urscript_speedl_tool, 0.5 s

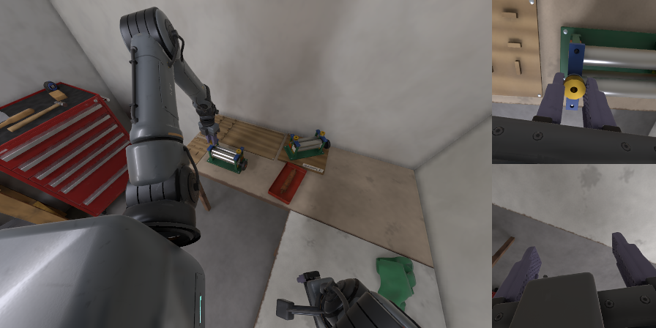R 154 511 -28, 0 100 0, 15 0 -99, 94. L -183 629 644, 0 100 0, 86 0 -52, 26. Base. Head 82 52. Camera 754, 0 79 61, 100 0 0

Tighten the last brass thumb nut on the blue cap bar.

speedl(in_tool([0.000, 0.000, 0.000, 0.00, 0.00, 0.00]), a=5) # right
rq_move(0) # right
speedl(in_tool([0.000, 0.000, 0.001, 0.00, 0.01, 2.00]), a=5) # left
rq_move(255) # left
set_base([0.000, 0.000, 0.000])
set_head([0.00, 0.00])
